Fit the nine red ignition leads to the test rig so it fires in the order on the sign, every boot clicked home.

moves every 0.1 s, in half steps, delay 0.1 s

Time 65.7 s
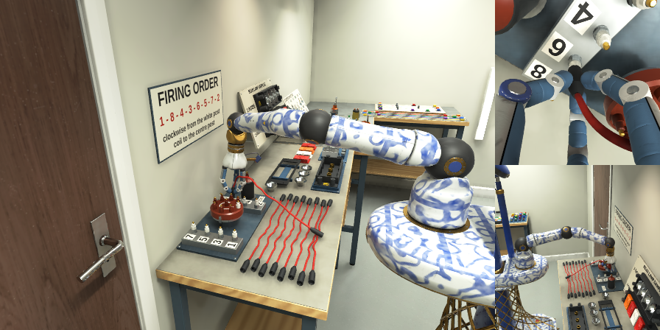C522 R483631525490599496483495402010t500486647i511506647m488507647e546560469

Rt500524486i472484478m530482477
Rt500526483i470482474m532480473
Rt500529481i467480470m535478469
Rt500530479i466480468m536478467
R499506502
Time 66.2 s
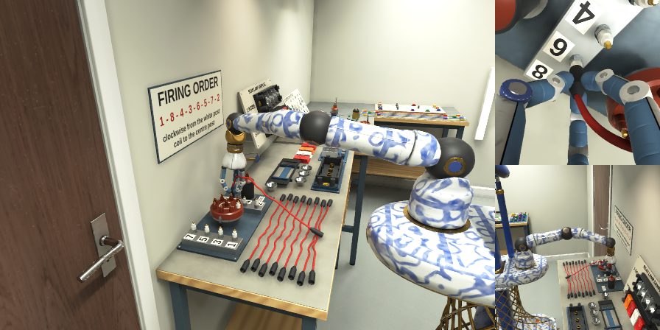C522 R483631525490599497483495402010t500487646i510506646m489508646e546561470

R499514502
R498522501
R498530501
R498534501
R500534500
R500534500498500499500
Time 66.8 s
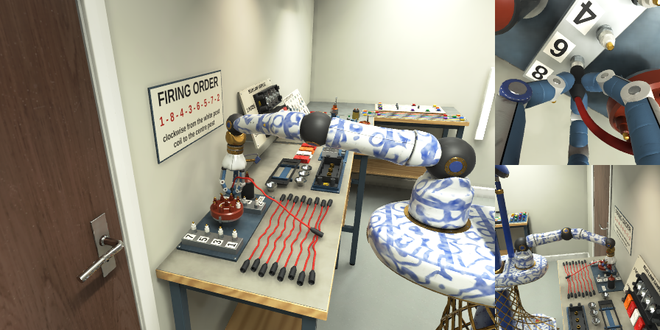C522 R482632525490599497483495402009t500488645i510507645m489508646e546562471

hold
hold
R500522500
R500512500t500524485i471481477m533479473
R500502500t500522487i475483480m530481477
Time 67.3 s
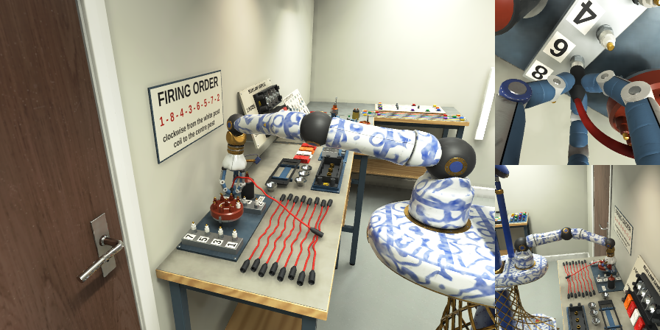C522 R482632525489599496483495402009t500488645i509507645m488509646e546562471

R500494500t500520489i477485483m527482480
R502494501t500519490i478486485m525484482
Rt500516492i481488488m522486486
Rt500512494i486491492m517489490
hold
